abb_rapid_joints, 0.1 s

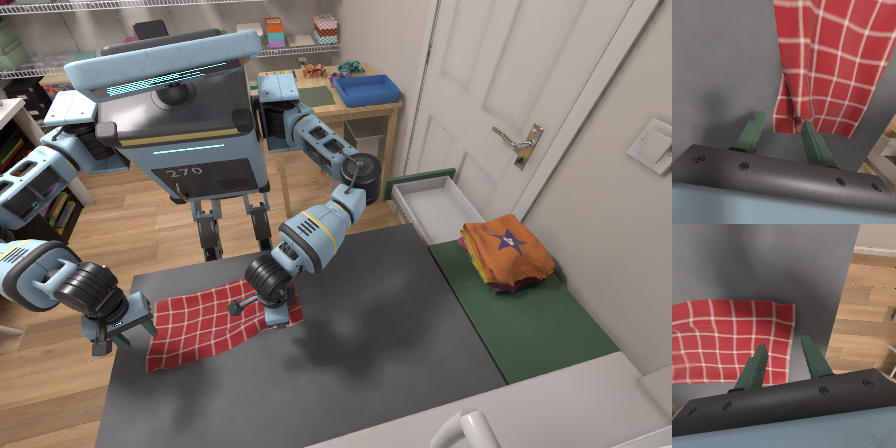R joints 110 35 -87 97 -98 88 43, 526 -157 855, 1 0 -100, 33 -94 0, 47. L joints 115 31 -99 88 95 -84 -34, 522 161 829, -16 0 -99, -99 1 16, 50. Torso joints 384. Base. Camera 917 217 1553, -67 15 -73, 22 98 0
T_ROB_R: MoveAbsJ [110.2,34.5,-87.5,97.1,-97.6,88.4,43.1], vmax, fine, tool0;
T_ROB_R: g_MoveTo 46.8;
T_ROB_L: MoveAbsJ [115.0,31.4,-98.5,88.3,95.0,-84.3,-34.2], vmax, fine, tool0;
T_ROB_L: g_MoveTo 50.3;
Set_torso [384.4];
Set_base [0.0,0.0,0.0];

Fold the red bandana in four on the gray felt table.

T_ROB_R: MoveAbsJ [110.2,34.6,-87.5,97.3,-97.6,88.4,43.2], vmax, fine, tool0;
T_ROB_L: MoveAbsJ [115.1,32.6,-98.8,91.7,93.8,-83.5,-28.8], vmax, fine, tool0;
Set_base [0.2,-0.2,0.0];
